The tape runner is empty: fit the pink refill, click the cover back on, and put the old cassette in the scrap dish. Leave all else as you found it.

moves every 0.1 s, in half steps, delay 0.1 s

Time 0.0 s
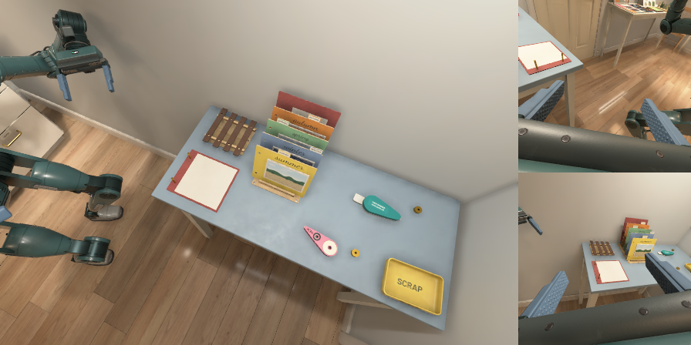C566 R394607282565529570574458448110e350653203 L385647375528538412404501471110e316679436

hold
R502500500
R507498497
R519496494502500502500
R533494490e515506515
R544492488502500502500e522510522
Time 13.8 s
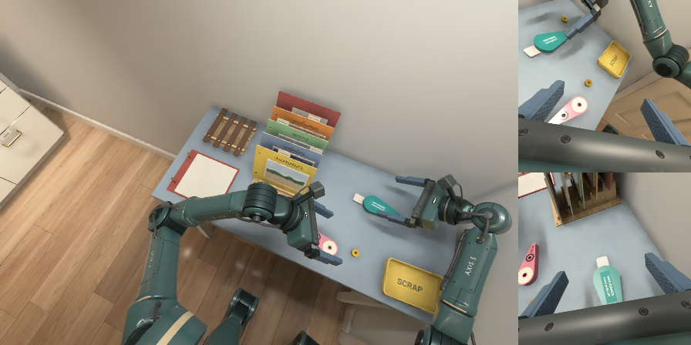C566 R598666305439564546558496582110e602655215 L556649273580558482500470405110e453661289

L552510474506482511500e542436529
L547514479506482509500e541432523
L542514486507480507500e534428520
L535516491511480506500e537430513
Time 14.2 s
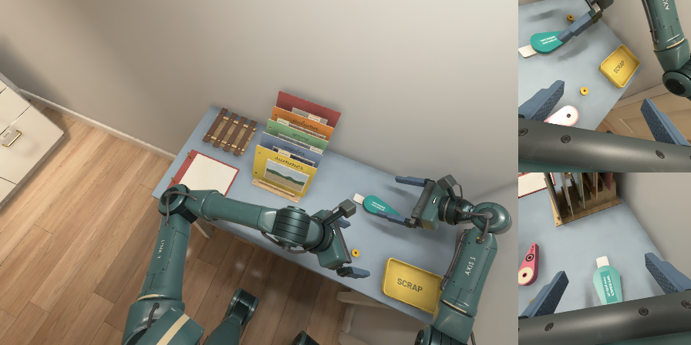C566 R598666305439564546558496582110e602655215 L567652267576565495516475405110e462646295

L530518498513480504500e530426511
L525518505514480501500e529422505
Re500498498 L519516515514478501500e525422501
L514514520514480499500e524422496
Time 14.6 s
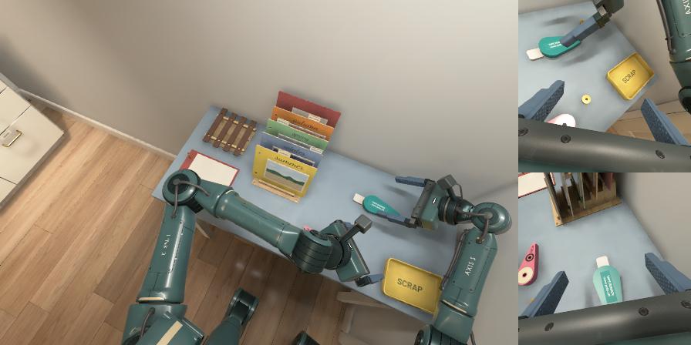C566 R598666305439564546558496582110e602655215 L573655268574566514531485406110e468630296

L509514527516480497500e519424492
L506508531516482497500e513430492
L500504535513484495500e508434488
L497504539513486495500e504440487
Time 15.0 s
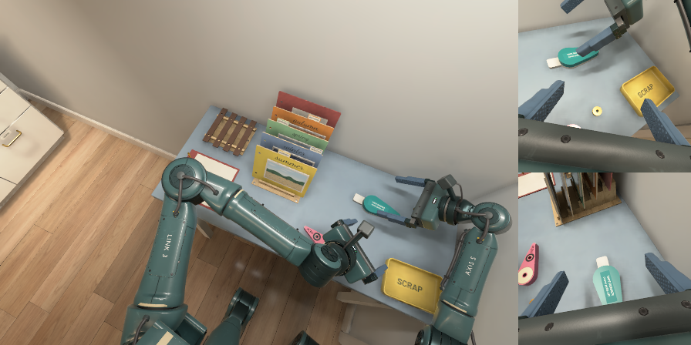C566 R598666305439564546558496582110e602655215 L575657274572561532544495411110e471614294

L496500542513486495500e505442485
L493496540513486495500e505446483
L493494540511488494500e501452484
L491492536509490494500e499458484
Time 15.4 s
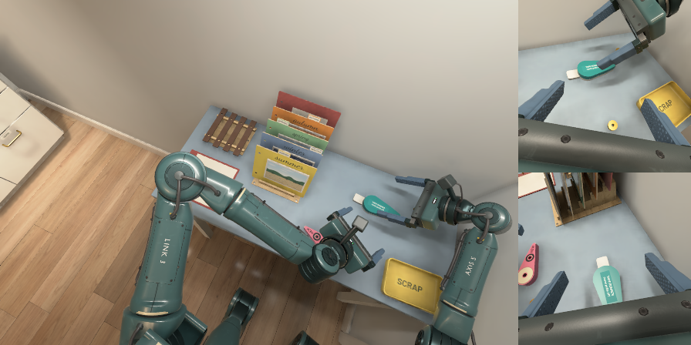C566 R598666305439564546558496582110e602655215 L574657283570554546553502416110e472603291

L490490534509492496500e501462484
L491492528507494497500e499470486
L492494524506494497500e502476487
L493496518506496499500e500484492
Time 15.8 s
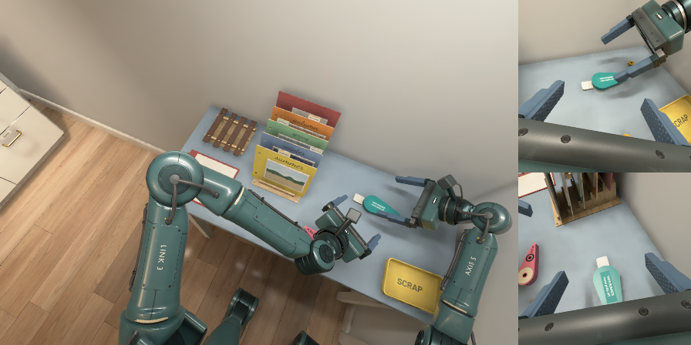C566 R598666305439564546558496582110e602655215 L572655290569549553558505419110e472596288

L496496511504498499500e501490494
L499498504
L500500502500498500500
hold
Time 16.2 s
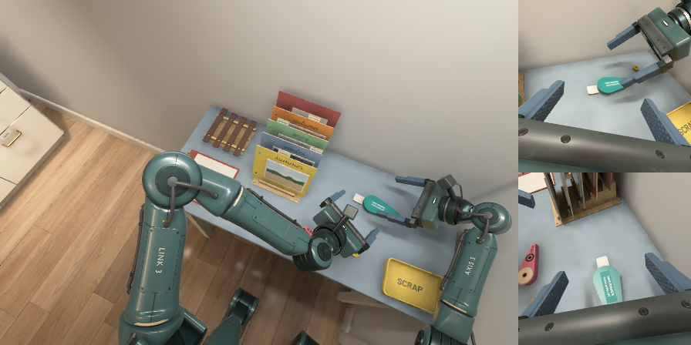C566 R598666305439564546558496582110e602655215 L571654292569547555560506420110e472594287

L500500500
hold
R498502500500500500462 L503504507500500500460
R496504501500500502500 L511516524498496502460
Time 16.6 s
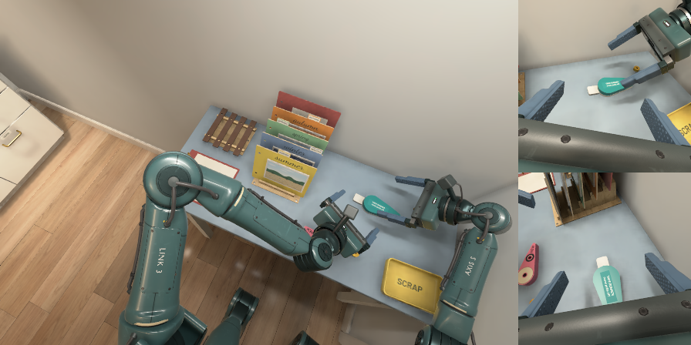C566 R598666305439564547558496582106e602655215 L572655293569547555560506420105e472595287

R493508503501500506500 L517530546497492505460
R489510506501498508500 L526540560495490507466e529520505
R487512505501498508500 L529544568495488507500e537520501
R489512504501498508500 L529544570495488505500e537524501
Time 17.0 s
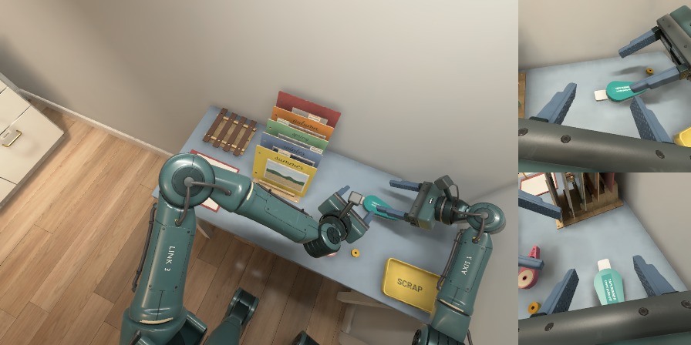C566 R596668306435560547557498582072e601657216 L577662305562552559566507425069e478599288

R491512504499500506500 L526540564495488505500
R493508503501500504500 L520532551495490505500
R494504501501500504500 L512520532
L505510515
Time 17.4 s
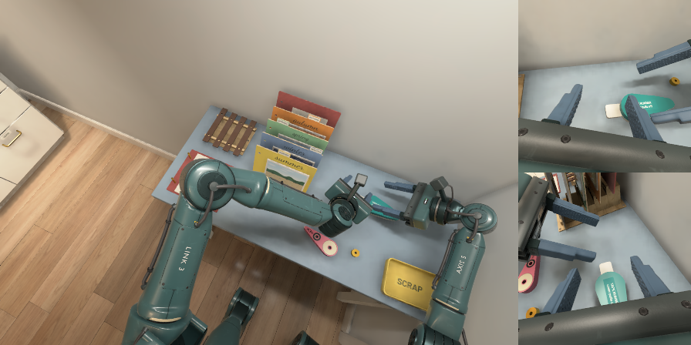C566 R594670307433558547557500582072e600658216 L581669316557556561570506429062e484604288

L501502504
R500500500
hold
R500510500 L500510500500498500500
R502530498 L503532504
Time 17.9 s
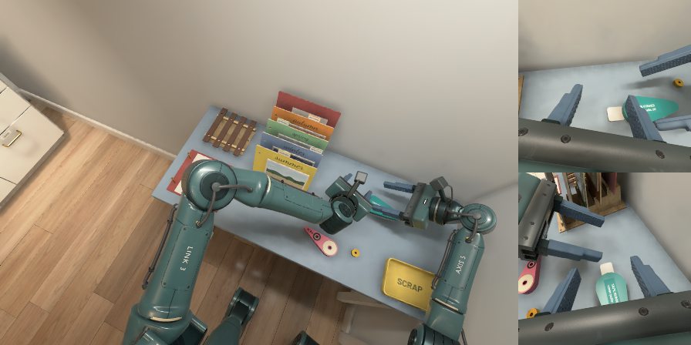C566 R594670307433557547557500582072e600658216 L581670317557556561570506429062e484605289

R504548497 L503548506e515526503
R504554497 L501548504
R502550498 L500540500
R500544498 L500532500
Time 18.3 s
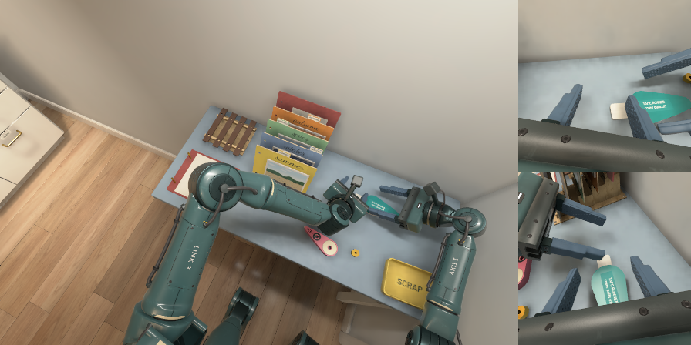C566 R594680306433557547557500582072e599662214 L582679318556556561571506430062e487611290

R500528500 L500522500
R500514500
hold
hold
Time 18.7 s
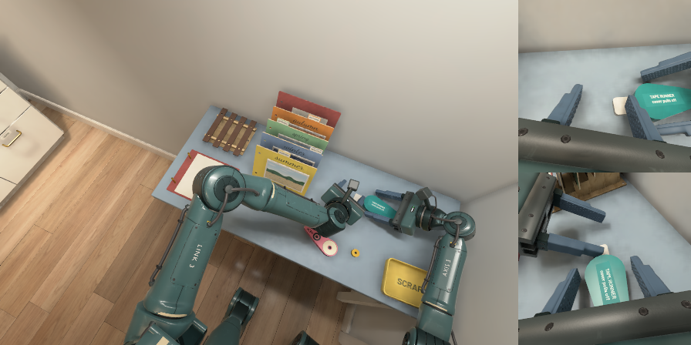C566 R594685306433557547557500582072e599663214 L582683318556556561571506430062e487614290

hold
L500502500
L498508498
L498510498
L498510498498500502500
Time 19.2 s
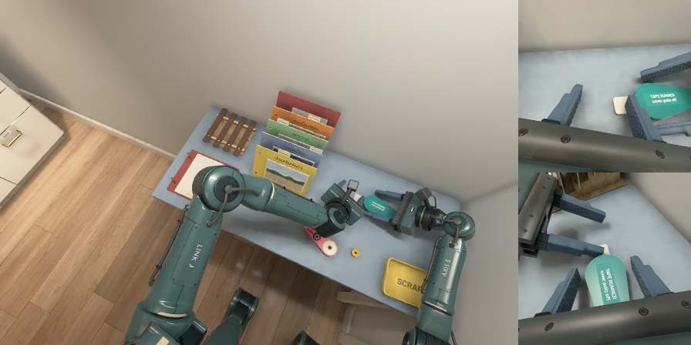C566 R594685306433557547557500582072e599663214 L582683318556555561571506430062e487614290

hold
hold
R502500500500500500460
R502500500500500500460 L498512498
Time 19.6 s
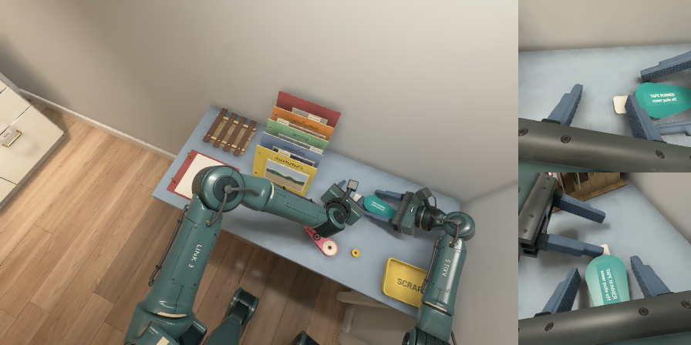C566 R594685306433557547557500582068e599663214 L582683318556556561571505430062e487614290

R500500500500500500460 L498516498
R500502502500500500460 L498520498
R500502502500500500490 L496524499
R500502502500500500490 L495528497
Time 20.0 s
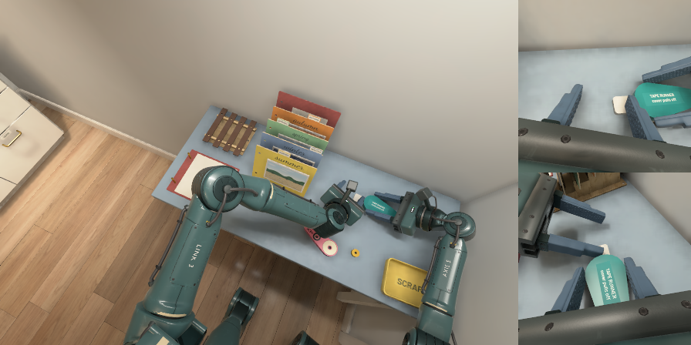C566 R594685306433557547557500582055e599663214 L582683318557554561571505430062e487615291

R500500502500500500490 L495530497
R500494502 L493534497
R500488502 L493536497
R502480500
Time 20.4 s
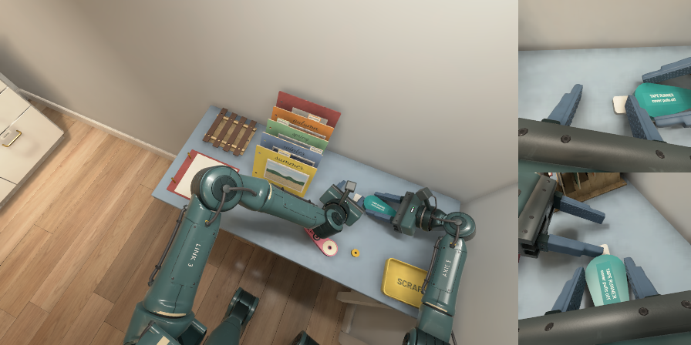C566 R594684306433558547557500582055e599663214 L582684318558553562571504430062e486616291

R504478499
R506494501
hold
hold
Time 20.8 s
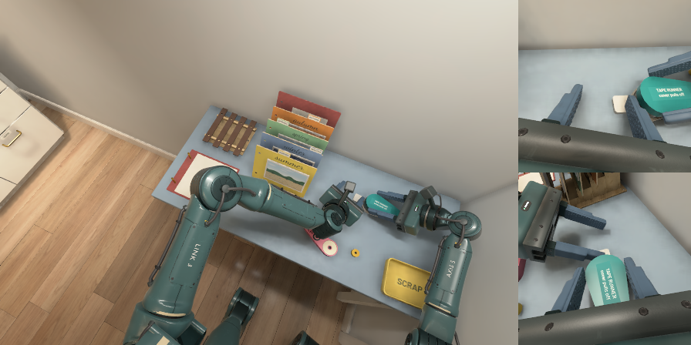C566 R595681305433557547557500582055e599662214 L582684317558553561571503430062e486616291

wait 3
R503506504
hold
hold
R492492489500498500500 L498514502
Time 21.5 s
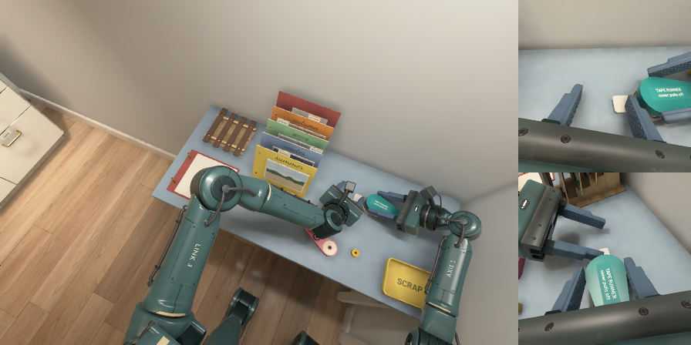C566 R595681306433557547557500582055e599662214 L582684317558553561571503430062e486616291

R478484472 L501492504e514472489
R458492449498494502500e489562465 L503476506
R441500434500490502500e482570459 L503460504
R442518440500490502500e482562457 L496454503500498502500
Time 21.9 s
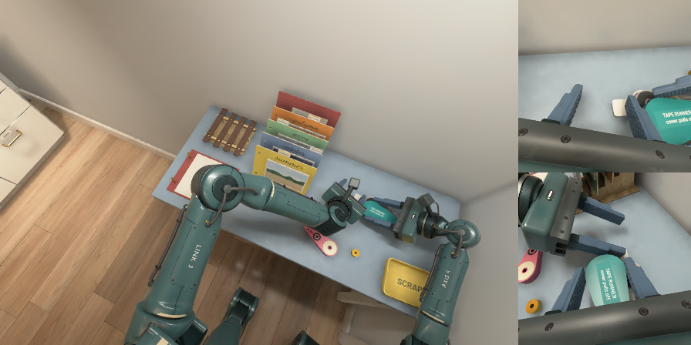C566 R587679295431558544554500584055e598674207 L582679318556556561571506430062e487610290

R457534453498492502500e483548465 L493446503498496502500
R475538474 L485444497497486505500
R492530491500498500500 L479444488495474505500
R500518500 L480448481493470505500
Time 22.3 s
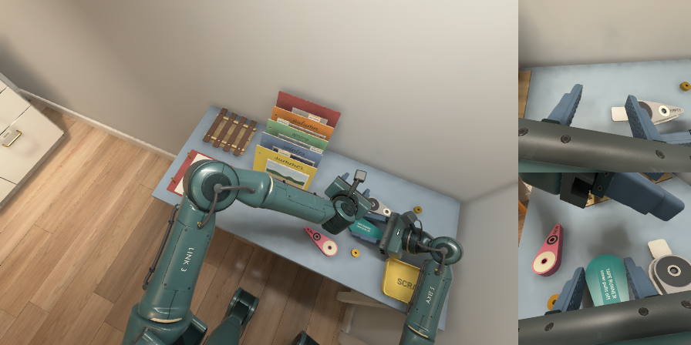C566 R580686289429557542551500586055e595682201 L579667317548559565578506438062e486601287

L481452483493468505500
L480456481493470505500
L480456481493470505500e516468477
L479454484493468503500e516468475
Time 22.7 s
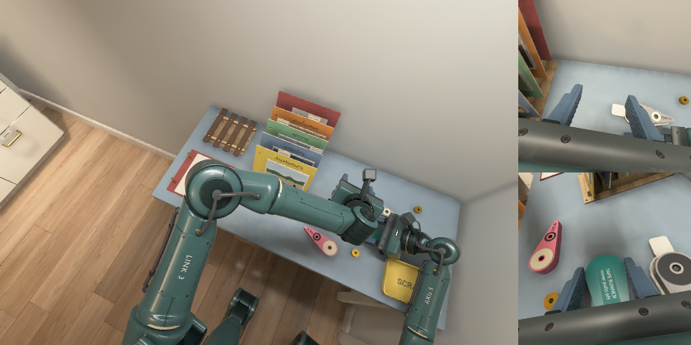C566 R581687289429557542551500586055e595682201 L574656313530564571590505457062e488594282

L481456483493468503500
L483466485493476503500
L488474488494482501500
L493486495
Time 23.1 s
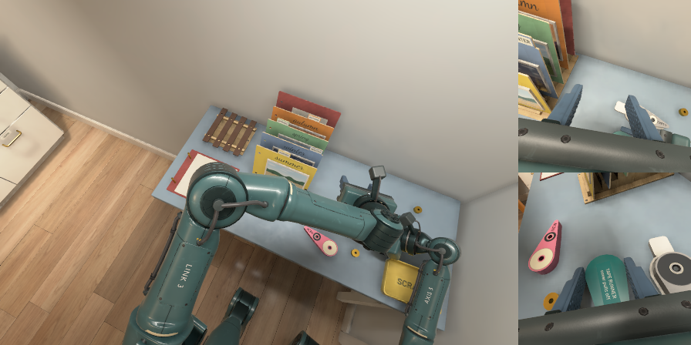C566 R581687289429557542551500586055e595682201 L570648309515569571597505475062e491590278

L500496498500496500500
hold
hold
R500502500500500500510
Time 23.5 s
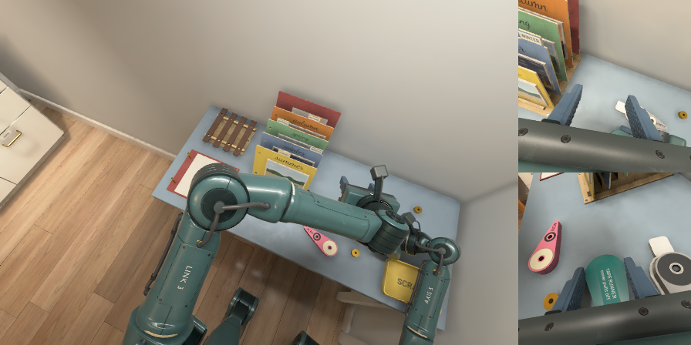C566 R581687289429557542551500586055e595682201 L570648309514569571597505477062e491589278

R500502500500500500509 L500502502
hold
R500500500
L498500498498498500500
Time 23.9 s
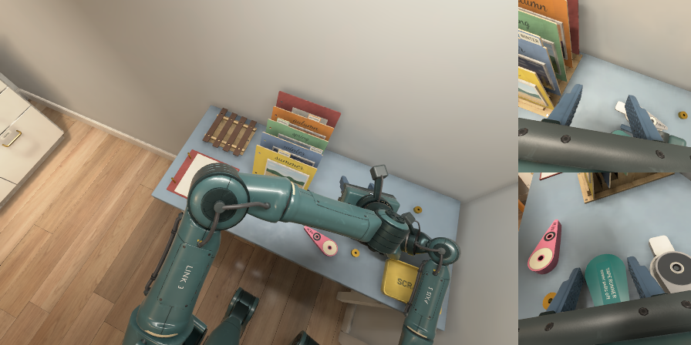C566 R581687289429557542551500586064e595682201 L570648309514569571597505476062e491590278

R500494500 L496508491496490501500
R500486500 L495516483494480501500
R500482500 L491522475492472501500
R500480500 L488524470492466500500
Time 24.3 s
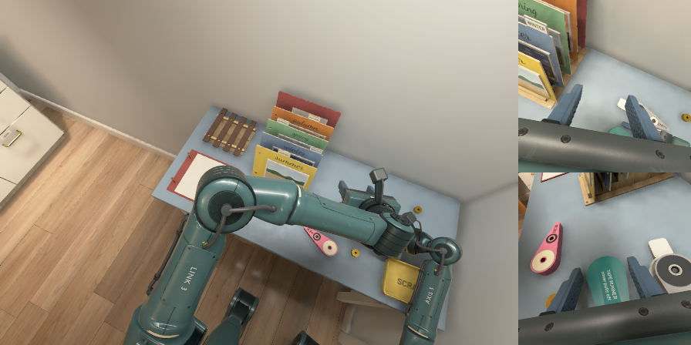C566 R581685289429557542551500586064e596681201 L569651306504572569599504489062e495591277

R500480500 L486526468492464500500
R502480502 L488528468490464500500
R505482507500502500500 L488528470489464498500
R508484511500504500500 L488526468489464498500
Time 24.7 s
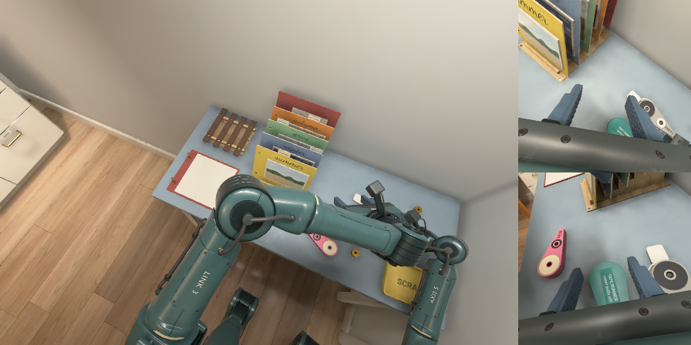C566 R581680290429557542551500586064e597679202 L566657299487577563599503517062e502594275

R513488516500504500500 L486526468489466498500
R518490521500506498500 L488526468491466496500
R521490527500508498500 L488528468491464496500
R524492528500508500500 L487526466491464496500
